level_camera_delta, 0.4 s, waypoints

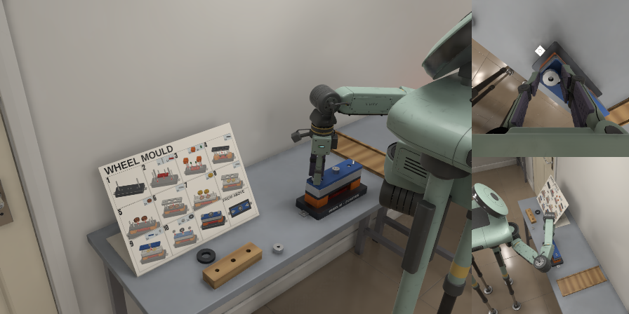R 247 735 1149, 0 100 0, 12 0 99, 38. Base. Camera 865, 0 50 86, 100 0 0

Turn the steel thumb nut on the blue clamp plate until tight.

R500500501500387500500 B500500500
